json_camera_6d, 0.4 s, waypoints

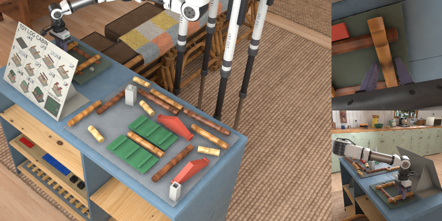R -541 -320 2176, -3 72 69, -77 -46 44, 37. Base. Camera 1360, 5 -71 -70
{"arm": {"position": [-0.541, -0.320, 2.176], "rotation": [-0.634, 0.518, -0.574, -0.772, -0.455, 0.443], "gripper": 0.037}, "base": [0.000, 0.000, 0.000]}

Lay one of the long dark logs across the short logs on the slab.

{"arm": {"position": [-0.503, -0.329, 2.133], "rotation": [-0.723, 0.456, -0.519, -0.690, -0.515, 0.508], "gripper": 0.030}, "base": [0.000, 0.000, 0.000]}
